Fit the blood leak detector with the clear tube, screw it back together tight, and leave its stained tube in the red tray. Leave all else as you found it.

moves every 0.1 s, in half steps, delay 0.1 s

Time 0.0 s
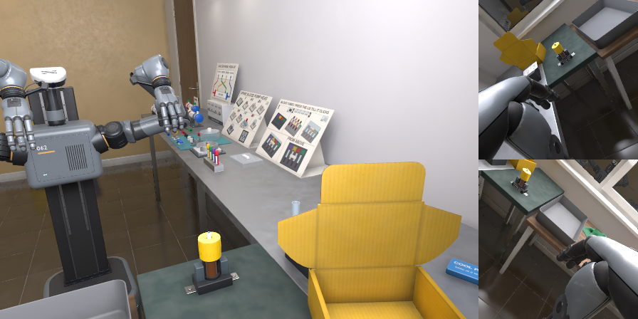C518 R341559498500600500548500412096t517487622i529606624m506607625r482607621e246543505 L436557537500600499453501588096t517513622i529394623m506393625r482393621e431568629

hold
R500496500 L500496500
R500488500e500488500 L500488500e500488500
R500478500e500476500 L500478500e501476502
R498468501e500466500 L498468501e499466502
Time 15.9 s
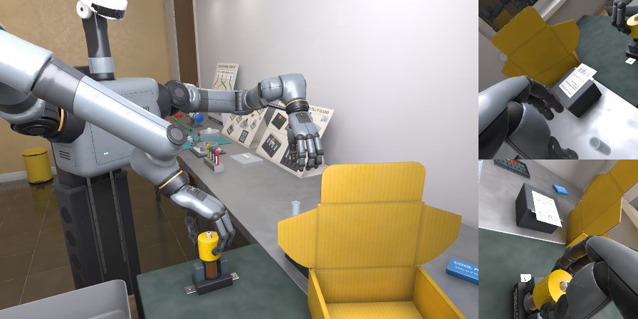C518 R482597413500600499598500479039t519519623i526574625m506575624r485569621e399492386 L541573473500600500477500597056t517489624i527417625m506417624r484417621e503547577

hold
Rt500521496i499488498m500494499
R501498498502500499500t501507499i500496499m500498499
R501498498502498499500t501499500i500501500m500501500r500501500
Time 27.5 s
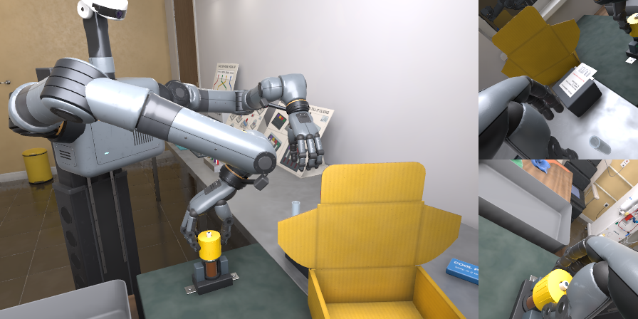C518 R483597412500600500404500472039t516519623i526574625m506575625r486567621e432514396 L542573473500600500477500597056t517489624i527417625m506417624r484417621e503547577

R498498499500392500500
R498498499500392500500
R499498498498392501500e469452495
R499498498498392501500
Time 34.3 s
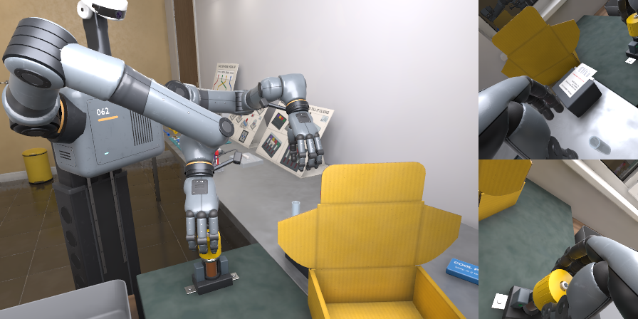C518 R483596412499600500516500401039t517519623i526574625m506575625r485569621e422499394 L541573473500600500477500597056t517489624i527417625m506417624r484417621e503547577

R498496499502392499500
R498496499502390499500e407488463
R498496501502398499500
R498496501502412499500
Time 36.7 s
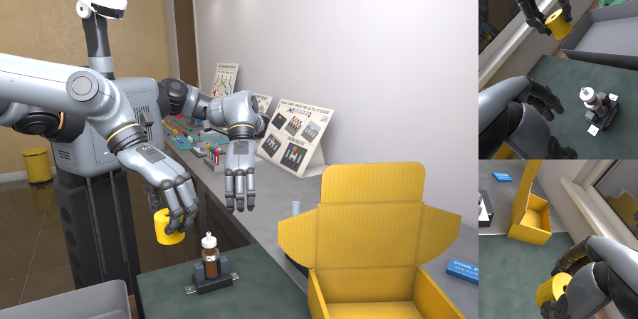C518 R470566381501600501586500450037t519521623i526571624m506577625r486567621e363496384 L496580426500600500504500600051t517487624i527420625m506419625r484418621e513560536

R491494478 L437516437500510500500
Rt501526492r500499500 L450522450500508500500
R500498500 L470528471498506501500
L488532489
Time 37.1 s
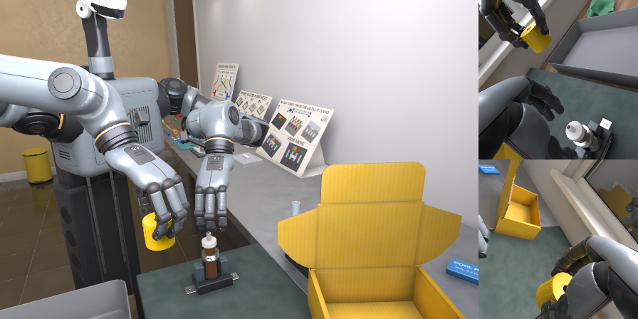C518 R468565376500600500584500446037t518521623i526571624m506577625r486568621e360498384 L483584413500600501511499599051t517487624i527419625m506419624r484418621e511562520

L498522499
hold
hold
hold
L503514497t500499500i500501500m500501500r500505500
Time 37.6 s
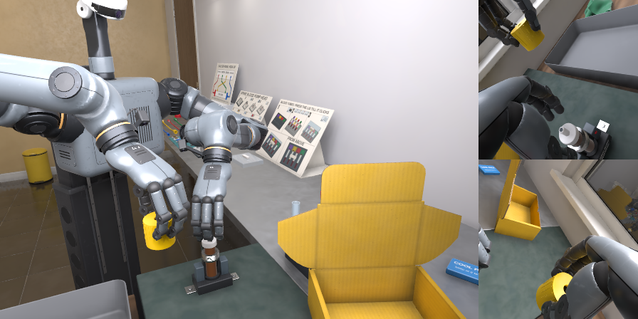C518 R468565376500600500584500446037t518521623i526571624m506577625r486568621e360498384 L482588412500600500512500599051t517487624i527419625m506419624r484418621e509564520

R501500502 L504528493t500495500i500502500r501507500
L503534495t500498500m500502500r500502500
Rt501526493 L499530498t500495500i500505500m500505500r500504500
L500518500500502500500t500496500i500505500r500505500
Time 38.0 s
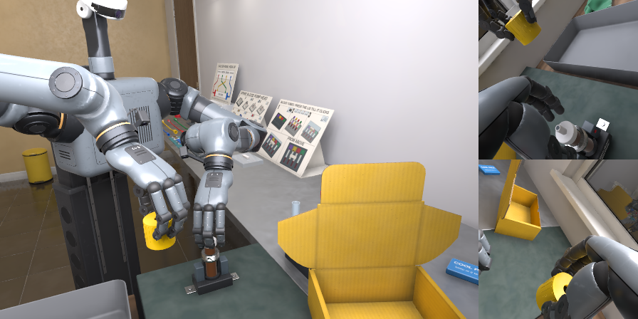C518 R468565377500600500584500446037t518521623i526571624m506577625r486568621e360498384 L483592411500600500512500599047t517484624i526421625m506420625r485424621e509566520

Li500505500m500505500
L500500500500498500500t500496500i500505500m500505500r500505500
L500500500500496500500t500496500i500505500m500505500r500505500
Lt500496500i500505500m500505500r500505500
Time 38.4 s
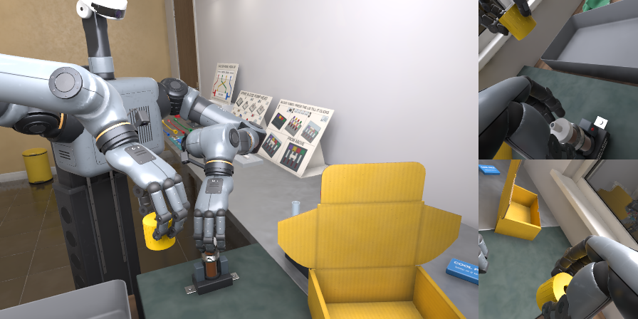C518 R468565377500600500584500446037t517520623i526571624m506577625r486568621e360498384 L483595411500600500512500599038t517481624i526427625m506426625r485428621e508567520

L501500502500502500500t500496500i500505500m500505500r500505500
Lt500495500i500505500m500505500r500505500
Lt500495500i500505500m500505500r500505500
Lt499500500i500501500m500505500r500505500
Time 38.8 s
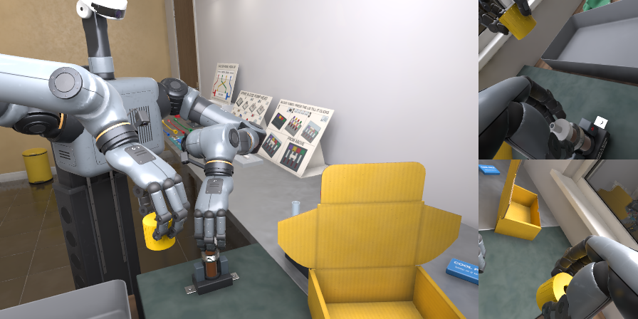C518 R468565377500600500584500446037t517520623i526571624m506577625r486568621e360498384 L483595411500600500512500599027t517476624i525432625m506432625r486435621e508567520

Lt500497499i500502499m500501500
L500496500t501491498i500505499m500501499
L500484500t501486496i499507498m500501498
L503468503t501489498i500506499m500502499
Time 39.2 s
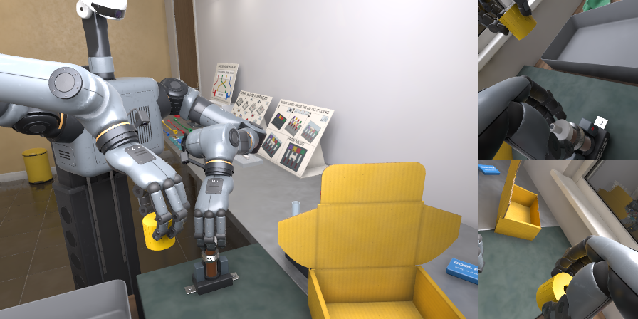C518 R468565376500600500584500446037t517520623i526571624m506577625r486568621e360498384 L483595411500600500512500599026t517476624i525433625m506434625r486439621e508567520

L509462510i499507498m500503499
L515464521m500504499
L525474541t502490498
L537486562t502489498
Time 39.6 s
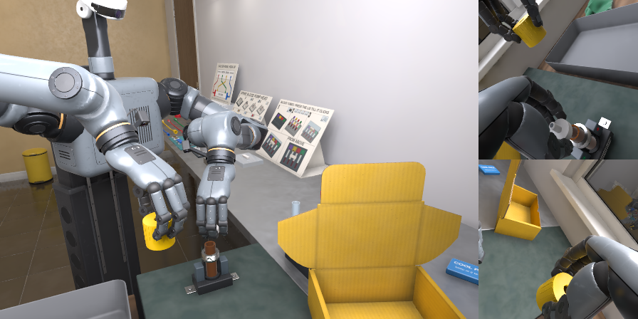C518 R468565376500600500584500446037t517520623i526571624m506577625r486568621e360498384 L485587413500600500512500599025t516475624i525433625m506433625r486439621e510564521

L550492577
L554502584t502488497i499508498m500504499
L549524579t502487497
L541548567t502486497i499509498
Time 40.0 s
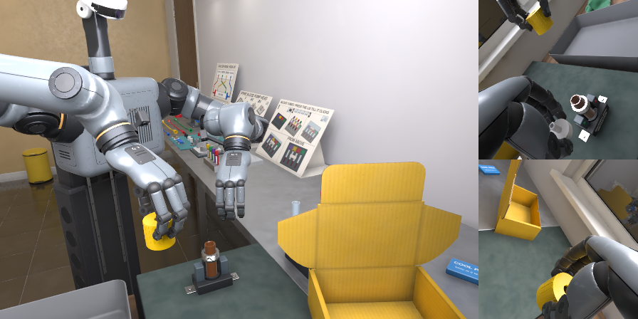C518 R468565377500600500584500446037t517520623i526571624m506577625r486568621e360498384 L495586429500600500512500599024t517475624i525433625m506434624r486439621e512563538

L525574541
L512594517
L502596506
L498582501
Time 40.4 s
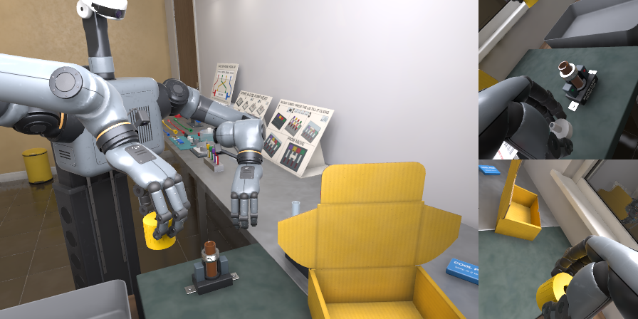C518 R468565377500600500584500446037t517520623i526571624m506577625r486568621e360498384 L501601439500600500512500599024t517474624i525433625m506434625r486439621e508567551

L500554500
L498528501
Ri500489498r500499499 L498516501
L500516500
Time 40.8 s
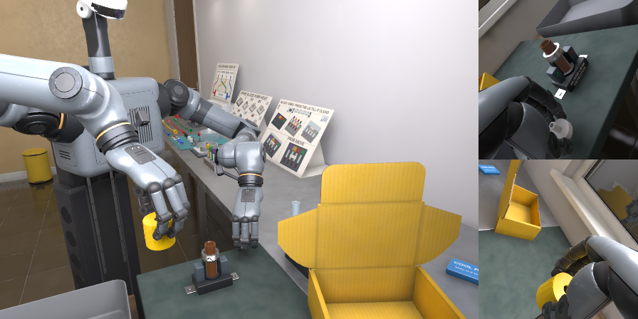C518 R468565377500600500584500446037t517520623i526571624m506577625r486568621e360498384 L501614439500600500512500599024t517474624i525433625m506434625r486439621e505571552

L500516500
Rr500497499 L500516500
L500516500
L500514500
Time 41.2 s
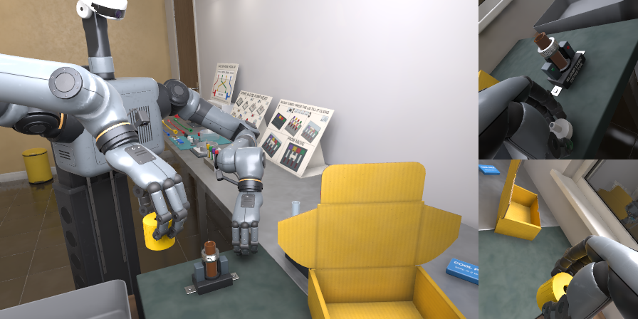C518 R468565376500600500584500446037t517521623i526571624m506577625r486568620e360498384 L501617439500600500512500599024t517474624i525433625m506434625r486439621e504573552

L500508500
hold
hold
L500504500500498500500t502490498i499507498
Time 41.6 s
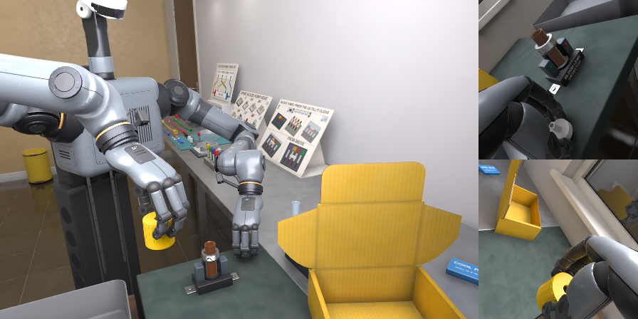C518 R468565377500600500584500446037t517520623i526571624m506577625r486568620e360498384 L501619439500600500512500599024t517474624i525433625m506434625r486439621e504573552

Lt501497500i500502500m500501500e502496501
Lt500501500i500499500m500499500r500499500
L501500502t500501500i500498500m500498500r500498500
L501484502t500501500i500498500m500497500r500497500
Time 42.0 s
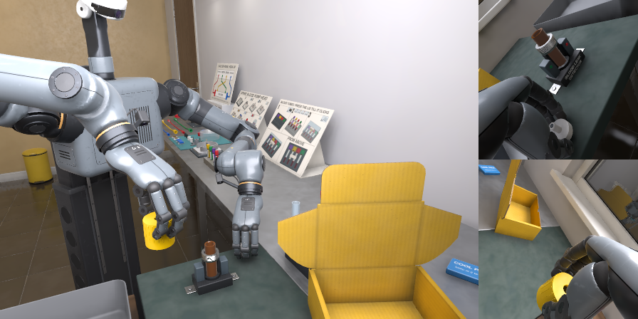C518 R468565377500600500584500446037t517520623i526571624m506577625r486568620e360498384 L501619438500600500511500599027t517476624i525432625m506433625r486439621e504573552

L500462500t500502500i500498500m500497500r500497500
L500438500t500505500i501495500m500495500r499493500
L500422500t500510500i501490500m500490500r499485500
L500414500t500508500
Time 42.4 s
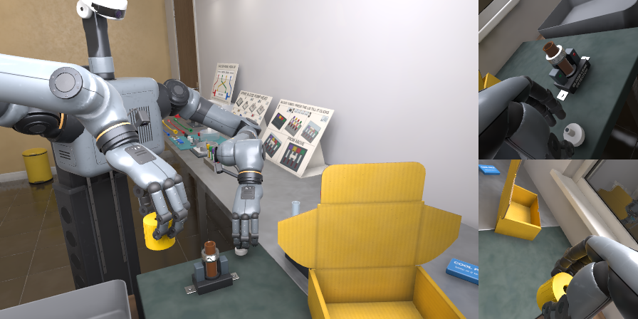C518 R468565377500600500584500446037t517520623i526571624m506577625r486568620e360498384 L501609439500600500511500599034t517479624i526428625m506429625r486434621e506570552

L499414496r499490500
L491418484
L480426468
L465452446
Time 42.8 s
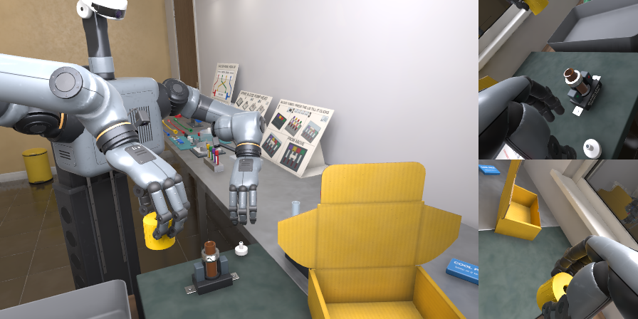C518 R468565377500600500584500446037t517520623i526571624m506577625r486568620e360498384 L500591436500600500511500599048t517485624i526421625m506421625r485421621e510563549

L455476426
L448492417
L449500419
L457506434
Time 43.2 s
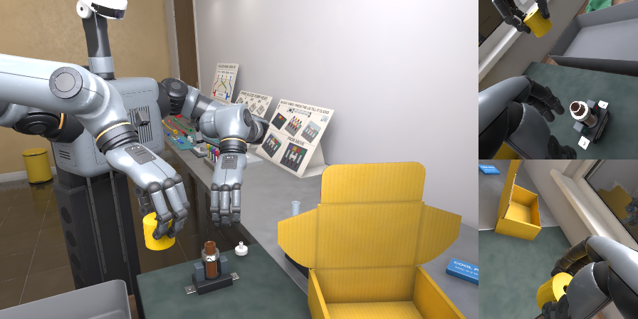C518 R468565376499600500584500446037t517520623i526571624m506577625r486568620e360498384 L489586420500600500511500599048t517485624i526421625m506421625r485421621e512563531

L466512450
Ri500489497m500486495r500498500 L481522470
L492528488
L497520497
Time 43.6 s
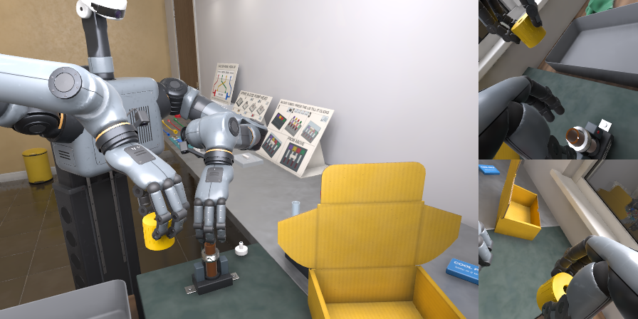C518 R468565376500600500584500446037t517520623i526571624m506577625r486568620e360498384 L483589411500600500511500599048t517486624i526421625m506421625r485421621e509564519

L498506501500502500500
hold
hold
L501514502t500494500i500504500m500503500r500503500
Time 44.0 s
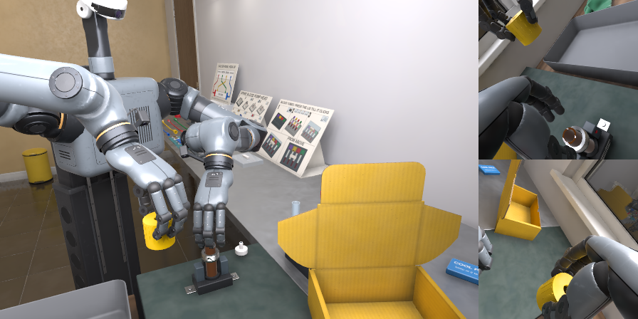C518 R468565377500600500584500446037t517520623i526571624m506577624r486568621e360498384 L483591411500600500512500599048t517486624i526421625m506421625r485421621e509565519

L501528504t500492500i499506500m500505500r500505500
L501532504m500505500
L501528502t500494500i499507500m500505500r500505500
L498518501t500495500i499507500m500505500r500505500
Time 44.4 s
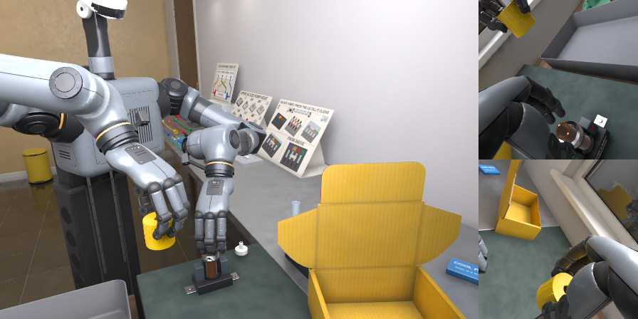C518 R468565377500600500584500446037t517520623i526571624m506577624r486568621e360498384 L483597411500600500512500599036t517478624i526426625m506426625r485425621e508567520

L498506501500502500500t500495500i499507500m500505500r500505500
L500500500500500500500t500495500i499507500m500506500r500505500
L502498499500496500500t500495500i499507500m500506500r500505500
Lt500495500i499507500m500506500r500506500
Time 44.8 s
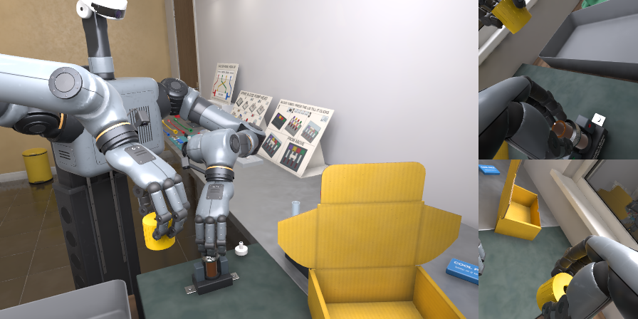C518 R468565377500600500584500446037t517520623i526571624m506577624r486568621e360498384 L483598411500600500512500599023t517473624i525435625m506432625r485431621e508568521

L498500501500502500500t500499499i500502499m500506499r500506500
Lt500500499m500506500r500506500
Lm500505500r501506500
Lm500502500r501506500
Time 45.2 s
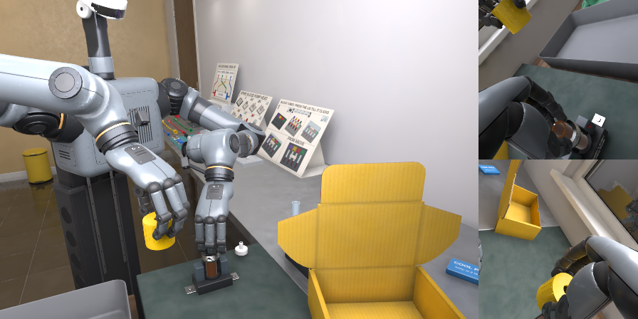C518 R468565376500600500584500446037t517520623i526571624m506577624r486568621e360498384 L483598411500600500512500599019t516473624i525436625m506439625r486439621e507568521

Lt501494499i500504499m500500499
L501496502t501489498i499506499m500500499
L500478500m500501499
L501458498i499507498m500502499
